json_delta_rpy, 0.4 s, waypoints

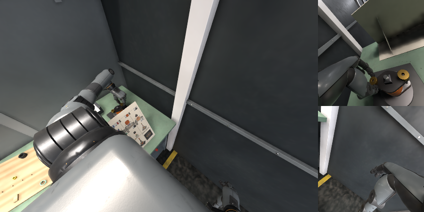R 292 -198 834, 1 1 -100, 100 0 1, 96, tips 17 -13 122, 29 106 123, 6 107 125, -18 107 121. L 332 618 898, -5 -4 -100, -38 92 -1, 12, tips 19 -26 124, 25 -65 125, 6 -45 63, -14 -43 56. Base. Head 40 52. Camera 108 49 1544, 48 40 -78, 64 -77 0

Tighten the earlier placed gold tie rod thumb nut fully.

{"right": {"thumb": {"thumb_x": 0.0, "thumb_y": 0.1, "thumb_z": 0.0}, "index": {"index_x": 0.0, "index_y": -0.1, "index_z": 0.0}, "middle": {"middle_x": 0.0, "middle_y": -0.1, "middle_z": 0.0}, "ring": {"ring_x": 0.0, "ring_y": -0.1, "ring_z": 0.0}}, "left": {"position": {"x": 0.0, "y": 0.0, "z": -0.1}, "rotation": {"roll": 0.0, "pitch": 0.0, "yaw": -0.1}, "grip": 0.18, "thumb": {"thumb_x": -1.6, "thumb_y": 3.5, "thumb_z": 0.0}, "index": {"index_x": 0.2, "index_y": -3.8, "index_z": -0.1}, "middle": {"middle_x": 0.0, "middle_y": 1.4, "middle_z": 9.4}, "ring": {"ring_x": 0.1, "ring_y": 1.2, "ring_z": 7.6}}}
